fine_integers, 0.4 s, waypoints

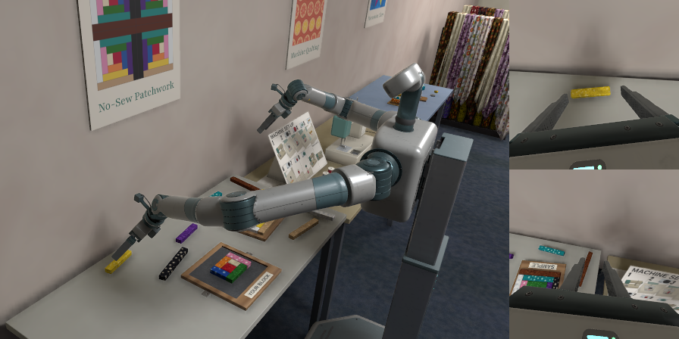R 695 -237 313, 57 0 -82, -1 -100 0, 45. L 818 533 81, 59 11 -80, 17 -98 0, 128. Base. Camera -167 1520 1106, 40 -79 -46, -87 -48 7
69510,-23728,31290,29955,-89,9375,4491,81813,53344,8099,-29166,-2554,-9731,12800,0,0,0

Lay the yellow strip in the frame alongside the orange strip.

69519,-23719,31292,29959,-89,9371,4491,84699,55158,5516,-29268,-1780,-10146,12800,12,-3,-1
